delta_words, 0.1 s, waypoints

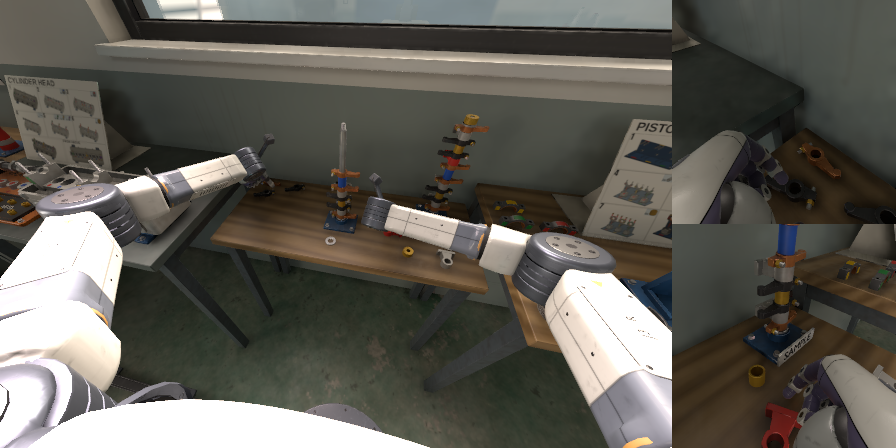R 186 528 513, -8 86 50, 99 0 17, 45, tips 15 6 125, 15 87 126, 6 44 74, -10 40 66, -21 39 60. L -257 486 683, 29 87 40, 82 -1 -58, 25, tips 15 -19 124, 15 -75 126, 6 -44 74, -10 -40 66, -22 -39 60. Base. Head 12 46. Camera 580, 0 72 69, 100 0 0

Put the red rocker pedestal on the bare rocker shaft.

R near 1 tipaway 0 close 1t500500500i500500500m500500500r500500500l499500500 L left 16 down 28 away 27 ccw 3 open 1t500500500i500500500m500500499r500500499l501500499 B500500500 E500500
